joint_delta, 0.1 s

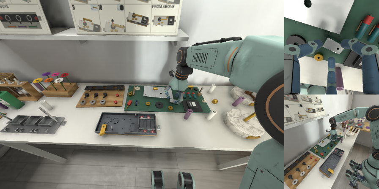R joints -5 9 89 -1 68 108, 498 42 51, 0 0 -100, -21 -98 0, 44, tips 0 -30 147, 26 15 146, -26 15 147. Torso joints 22. Base. Head 3 45. Camera 103 214 468, 70 3 -71, 5 -100 0

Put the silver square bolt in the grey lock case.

R499499503499497501501t500500500i501500501m500500500 B500500500
